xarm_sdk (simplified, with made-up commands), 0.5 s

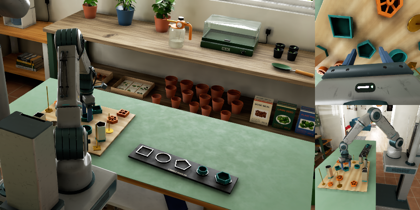R 539 243 40, 0 0 -100, -62 -78 0, 68. Base. Camera -868 -679 1047, 81 32 -49, 40 -91 6
arm.set_servo_cartesian([539.2, 242.6, 39.6, 179.9, 0.2, -38.5])
arm.set_gripper_position(528)
base.move(0.0, 0.0, 0.0)

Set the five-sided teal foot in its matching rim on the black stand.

arm.set_servo_cartesian([539.1, 242.8, 32.9, 180.0, 0.1, -38.5])
arm.set_gripper_position(264)
base.move(0.1, 0.0, 0.0)
